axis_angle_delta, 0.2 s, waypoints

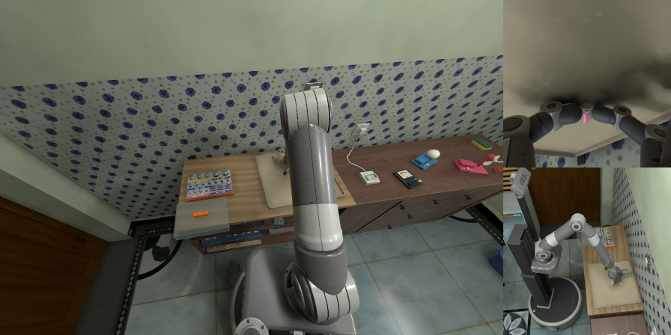R 677 -46 862, 41 -16 -90, 58 81 12, 12, tips 0 -19 158, 30 122 159, 0 16 160, -30 124 157. Base. Camera 16 162 1652, 62 4 -78, 7 -100 0

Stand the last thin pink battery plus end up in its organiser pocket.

position: 0.0 0.0 0.0; rotation: 0.43 -0.68 0.59 0.2; gripper: 0.9; thumb: 0.0 0.3 0.0; index: 0.0 0.3 -0.3; middle: 0.0 -0.2 0.0; ring: 0.0 0.0 0.0
base: 0.0 0.0 0.0
